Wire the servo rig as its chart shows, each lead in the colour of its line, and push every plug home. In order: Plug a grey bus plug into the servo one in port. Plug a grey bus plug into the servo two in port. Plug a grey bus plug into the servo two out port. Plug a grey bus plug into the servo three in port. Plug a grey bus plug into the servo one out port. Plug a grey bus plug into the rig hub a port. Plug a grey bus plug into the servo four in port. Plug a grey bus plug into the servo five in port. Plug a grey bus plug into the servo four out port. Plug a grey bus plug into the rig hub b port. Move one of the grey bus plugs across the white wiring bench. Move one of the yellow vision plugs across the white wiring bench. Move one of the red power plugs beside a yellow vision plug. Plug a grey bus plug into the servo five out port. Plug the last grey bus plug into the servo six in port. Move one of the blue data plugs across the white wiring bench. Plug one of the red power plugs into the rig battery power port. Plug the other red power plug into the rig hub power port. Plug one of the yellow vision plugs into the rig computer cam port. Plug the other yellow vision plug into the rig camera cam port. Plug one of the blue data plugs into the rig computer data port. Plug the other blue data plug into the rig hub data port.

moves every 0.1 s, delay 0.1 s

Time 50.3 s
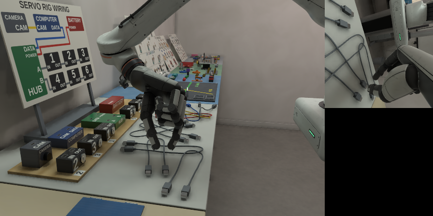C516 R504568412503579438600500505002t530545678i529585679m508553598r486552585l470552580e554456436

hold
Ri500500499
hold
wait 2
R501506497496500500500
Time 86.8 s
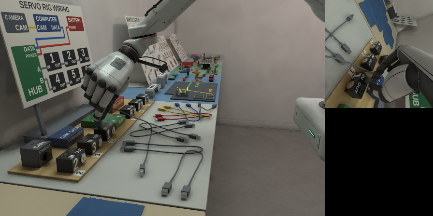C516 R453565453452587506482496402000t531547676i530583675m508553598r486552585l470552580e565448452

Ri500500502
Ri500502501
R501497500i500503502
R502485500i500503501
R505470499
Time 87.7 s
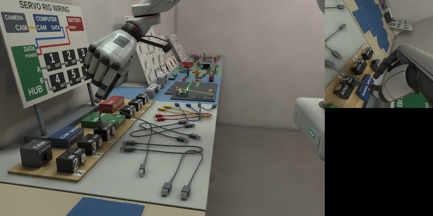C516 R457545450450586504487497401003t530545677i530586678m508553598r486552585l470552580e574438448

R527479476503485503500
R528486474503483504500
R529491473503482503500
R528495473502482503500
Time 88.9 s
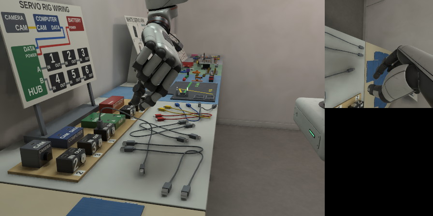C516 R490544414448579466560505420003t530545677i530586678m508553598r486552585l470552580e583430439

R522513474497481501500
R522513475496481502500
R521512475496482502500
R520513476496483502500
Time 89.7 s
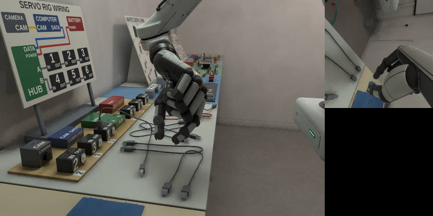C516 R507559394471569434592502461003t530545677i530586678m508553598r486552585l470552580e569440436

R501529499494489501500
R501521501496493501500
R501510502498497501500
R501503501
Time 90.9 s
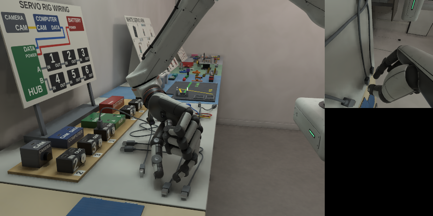C516 R506578389476550417596501473003t530545677i530586678m508553598r486552585l470552580e553460439

R501510499
hold
hold
Rt499504500i501498500
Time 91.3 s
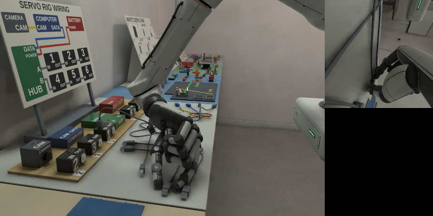C516 R506581388476550417596500472003t529546677i530586678m508553598r486552585l470552580e551462439

Rt500512497i501495499
hold
Rt499508497i500496498
Rt500505498
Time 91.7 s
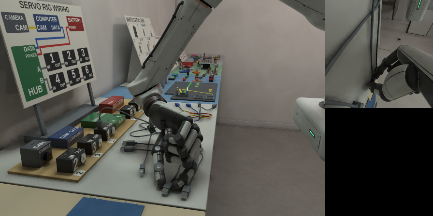C516 R506580388476550417596500472000t528553676i531585678m508553598r486552585l470552580e552461439

Rt501504499
hold
Rt502504499
hold
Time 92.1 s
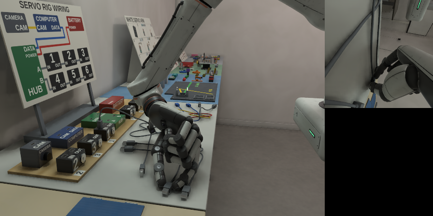C516 R506581388476550417596500472000t529552676i530585677m508553598r486552585l470552580e552461439

hold
R501486501i500496499
R501472501t502504498
R501466501499502500500
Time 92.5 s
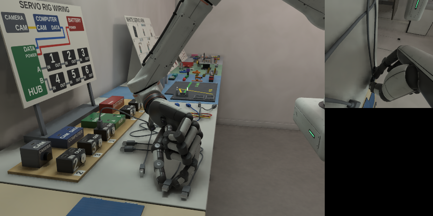C516 R506575388475550417596501472000t530552676i531586677m508553598r486552585l470552580e554457439

R500470501498505499500t502504499
R497480502498510499500
R494492502497515499500
R494498501496517498500
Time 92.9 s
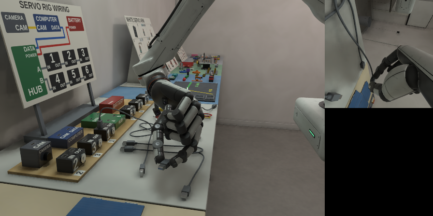C516 R504566389464549421591498458000t531552676i531586677m508553598r486552585l470552580e560450440

R493498501497517498500
R493498502498518498500
R492498502498518498500
R492498501499518499500
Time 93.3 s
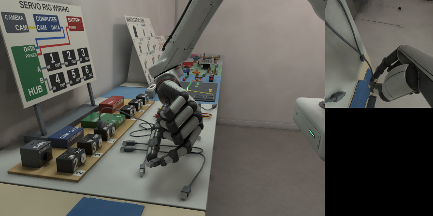C516 R499566390446548431576493435000t531552676i531586677m508553598r486552585l470552580e563447442

R491498501500518499500
R490498501500517499500
R489498501501517499500
R489498500502517498500
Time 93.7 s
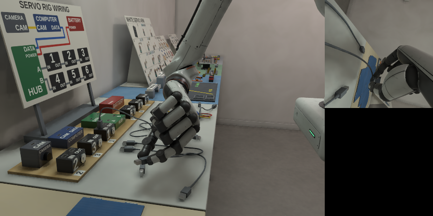C516 R493566391430550448556493417000t531552676i531586677m508553598r486552585l470552580e567442440

R488497500503517499500
R487497500504517499500
R486497500504518499500
R484497500504518499500
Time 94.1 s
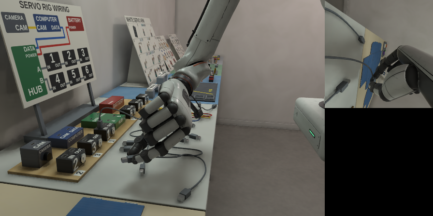C516 R487565392422553468535496407000t531552676i531586677m508553598r486552585l470552580e571438437

R484497500504517499500
R485497500502517501500
R486498500500517503500
R486500501500518504500
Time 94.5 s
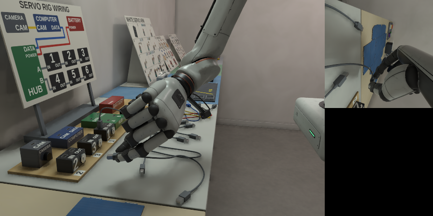C516 R478565393416554494506499400000t531552676i531586677m508553598r486552585l470552580e575434429

R486501501500517504500
R486500500501517505500
R484500500503518505500
R484500499503517504500
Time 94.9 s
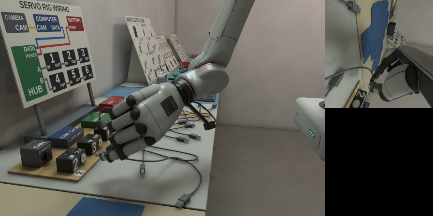C516 R472565394415550514483499401000t531552676i531586677m508553598r486552585l470552580e574435424

R483499499503517504500
R483499499503518504500
R483500499503518503500
R483499499503518502500
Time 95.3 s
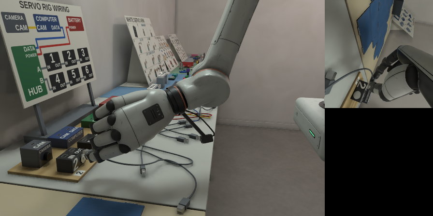C516 R464566396420545539457502410000t531552676i531585677m508553598r486552585l470552580e572438415

R482498500502518501500
R483499500500518501500
R483498500499517501500
R484498500498517500500
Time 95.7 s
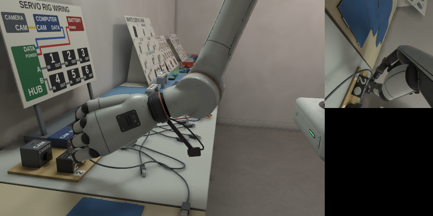C516 R456566397435545561433502426000t531552676i531585677m508553598r486552585l470552580e569444404

R483497500497517499500
R487498499496513499500
R491500500496509500500
R494505500498506501500
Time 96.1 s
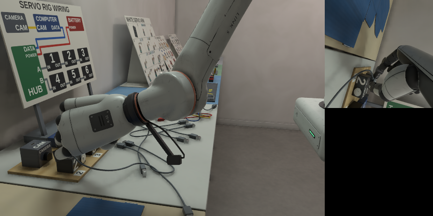C516 R451567398449549570420501441000t531552676i531585677m508553598r486552585l470552580e567447401

R497511500
R500511500500501500500
R501507501
R501503501
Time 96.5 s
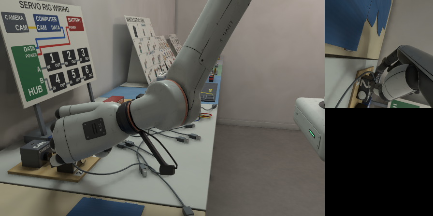C516 R450571398452550572417500444000t531552676i531585677m508553598r486552585l470552580e564452399

R501501501
hold
hold
hold
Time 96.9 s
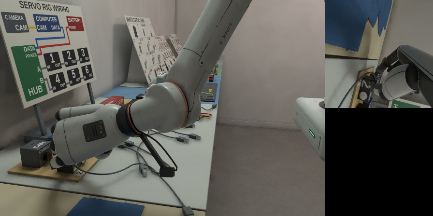C516 R450572398452550572417500444000t531552676i531585677m508553598r486552585l470552580e564452399

Rt495520494i499489496
Rt493522492
Rt492522492
Rt496519493i499487496
